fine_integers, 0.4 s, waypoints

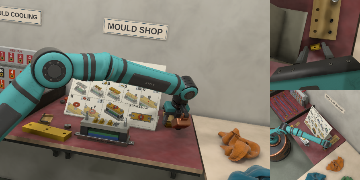R 884 -488 26, 34 31 -89, 67 -74 0, 46. Base. Camera -195 -816 444, 87 43 -24, 47 -88 11
88409,-48750,2590,-26998,-10380,-6594,4628,0,0,0

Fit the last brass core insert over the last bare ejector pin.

88424,-48760,2539,-26952,-10514,-6580,628,9,-22,0
